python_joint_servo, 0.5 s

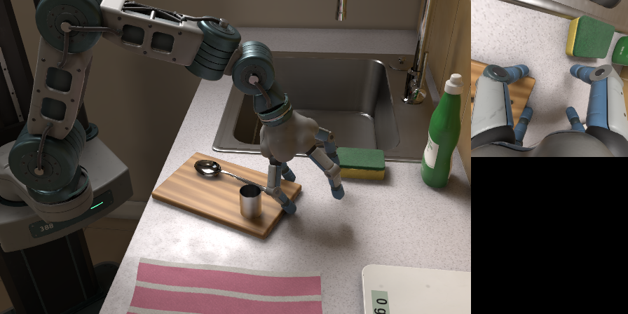R joints -8 -48 14 104 3 38 49, 505 406 938, 26 31 -91, 96 3 28, 108, tips 0 -63 158, 63 0 158, 0 63 157, -64 0 157. Torso joints 524. Camera 1053 -148 1549, -67 47 -58, 59 80 -4
arm.servo_j([-0.136, -0.830, 0.249, 1.813, 0.046, 0.662, 0.852])
arm.gripper.move(0.108)
arm.move_thumb(0.000, -0.063, 0.158)
arm.move_index(0.063, 0.000, 0.158)
arm.move_middle(0.000, 0.063, 0.157)
arm.move_ring(-0.064, 0.000, 0.157)
torso.move(0.524)

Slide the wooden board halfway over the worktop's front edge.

arm.servo_j([-0.113, -0.796, 0.213, 1.848, 0.116, 0.741, 0.953])
arm.gripper.move(0.107)
arm.move_thumb(0.000, -0.062, 0.157)
arm.move_ring(-0.065, 0.000, 0.157)
